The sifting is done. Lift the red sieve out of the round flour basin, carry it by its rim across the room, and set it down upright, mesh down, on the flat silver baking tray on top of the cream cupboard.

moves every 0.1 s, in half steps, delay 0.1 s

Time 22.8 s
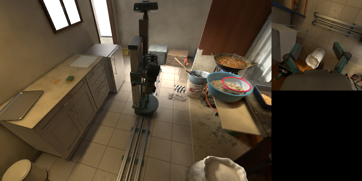C541 R508644390474592471491527596096e525601430

hold
R513502509500498500500
R533506521499494498500
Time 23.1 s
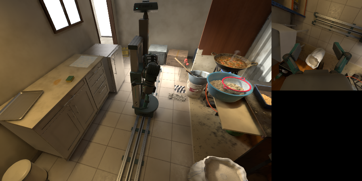C541 R508644390474592471491527596096e525601430

R561510538499490496500
R582514551499488496497
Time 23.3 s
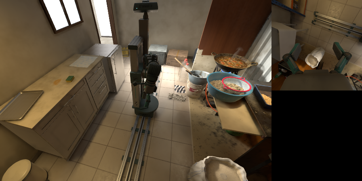C541 R512645392475592471489527596096e526602431

R595518561499486496500
R605520567500484494500
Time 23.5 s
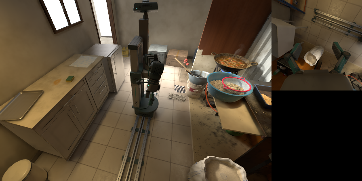C541 R519646397477592470486528595093e531603436

R611522571500482494500
R613522571500480494496
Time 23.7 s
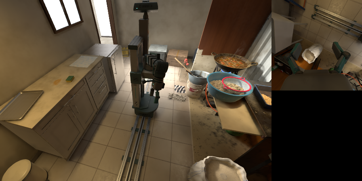C541 R528648403480593468482528594093e538605442

R615522572500480494500
R615520570500482492500
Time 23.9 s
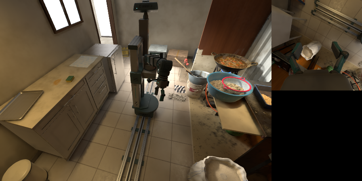C541 R538650409484593467477529593089e544606449

R615520572500482492500
R613520573500482492497
